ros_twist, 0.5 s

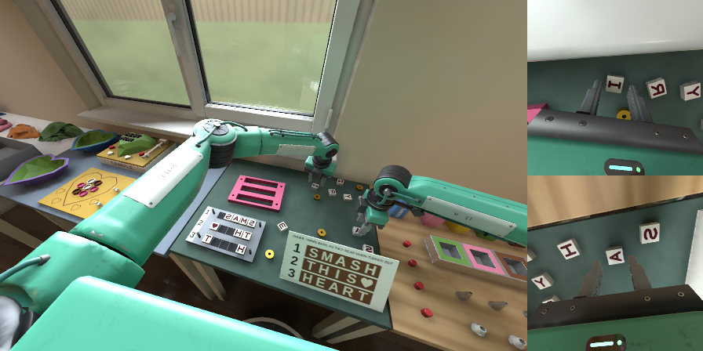R 522 -238 50, -1 0 -100, -100 8 0, 40. L 710 -87 42, 16 -6 -99, -32 -95 0, 40. Base. Camera 136 17 586, 71 16 -69, 22 -97 0

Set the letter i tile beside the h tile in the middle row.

right_twist: {linear: {x: 0.000, y: 0.000, z: 0.000}, angular: {x: 0.00, y: 0.00, z: 0.00}}
right_gripper: {position: 0.040}
left_twist: {linear: {x: 0.002, y: 0.000, z: -0.038}, angular: {x: 0.00, y: 0.01, z: 0.01}}
left_gripper: {position: 0.017}
cmd_vel: {linear: {x: 0.000, y: 0.000}, angular: {z: 0.000}}
